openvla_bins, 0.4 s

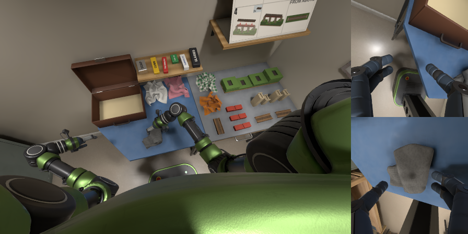R -118 89 892, -32 50 81, 87 -18 45, 80, tips 0 -49 146, 12 48 147, -12 48 147. L -499 137 834, 15 2 99, 87 -48 -12, 60, tips 0 39 145, 12 -38 147, -12 -38 146. Base. Camera 939, 0 -41 -91

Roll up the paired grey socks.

135 131 134 120 114 140 151 128 130 128 128 127 128 128 126 128 128 128 128 128 128 128 122 128 128 128 128 128 128 128 128 128 128 128 128
